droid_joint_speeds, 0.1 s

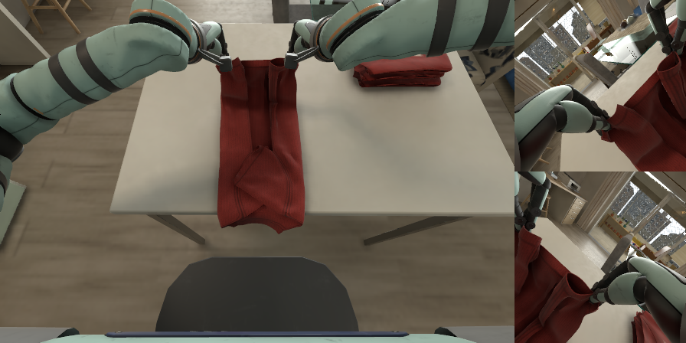R joints 107 58 -99 112 55 -59 115, 588 -77 147, 21 18 -96, 96 13 24, 0, tips 12 39 105, 18 43 106, 3 39 105. L joints 69 47 -49 111 59 -87 91, 587 73 144, 21 -17 -96, -96 14 -24, 0, tips 13 -40 104, 19 -43 106, 4 -36 103. Torso joints 184. Base. Head 0 54. Camera 168 0 498, 41 0 -91, 0 -100 0

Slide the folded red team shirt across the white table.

[0.00, 0.00, 0.00, -0.01, 0.00, 0.01, -0.01, 1.00, 0.000, 0.000, 0.000, 0.000, 0.000, 0.000, 0.000, 0.000, 0.000, 0.00, 0.00, 0.00, -0.01, 0.00, 0.01, -0.01, 1.00, 0.000, 0.000, 0.000, 0.000, 0.000, 0.000, 0.000, 0.000, 0.000, 0.000, -0.018, 0.000, 0.00, 0.00, 0.00]
